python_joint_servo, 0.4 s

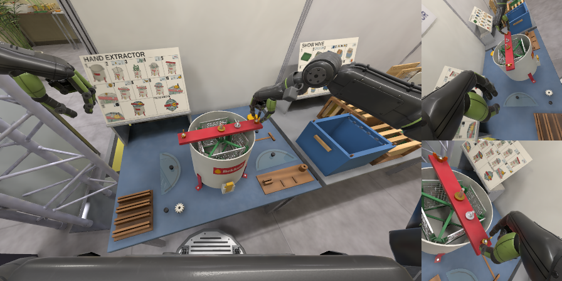R joints 92 56 -82 104 91 -62 3, 506 -182 1047, 1 -1 -100, 69 72 0, 13, tips 25 28 124, 14 69 126, 7 43 74, -10 40 66, -22 39 60. L joints 111 80 -72 113 117 -88 -8, 359 298 1194, 0 0 -100, -64 77 1, 15, tips 15 -32 124, 23 -62 125, 6 -62 125, -10 -40 66, -22 -39 60. Torso joints 429. Base. Camera 100 -1 1394, 64 0 -77, 0 -100 0
right.servo_j([1.606, 0.971, -1.435, 1.814, 1.590, -1.084, 0.044])
right.gripper.move(0.013)
right.move_thumb(0.025, 0.028, 0.124)
right.move_index(0.014, 0.069, 0.126)
right.move_middle(0.007, 0.043, 0.074)
right.move_ring(-0.010, 0.040, 0.066)
right.move_little(-0.022, 0.039, 0.060)
left.servo_j([1.943, 1.391, -1.249, 1.970, 2.049, -1.529, -0.140])
left.gripper.move(0.015)
left.move_thumb(0.015, -0.032, 0.124)
left.move_index(0.023, -0.062, 0.125)
left.move_middle(0.006, -0.062, 0.125)
left.move_ring(-0.010, -0.040, 0.066)
left.move_little(-0.022, -0.039, 0.060)
torso.move(0.429)
base.move(0.000, 0.000, 0.000)

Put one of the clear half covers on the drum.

right.servo_j([1.637, 0.960, -1.411, 1.796, 1.624, -1.131, 0.035])
right.gripper.move(0.012)
right.move_thumb(0.015, 0.027, 0.125)
right.move_index(0.015, 0.066, 0.126)
right.move_middle(0.006, 0.043, 0.074)
right.move_little(-0.021, 0.039, 0.060)
left.move_middle(0.006, -0.063, 0.125)
left.move_little(-0.021, -0.038, 0.059)
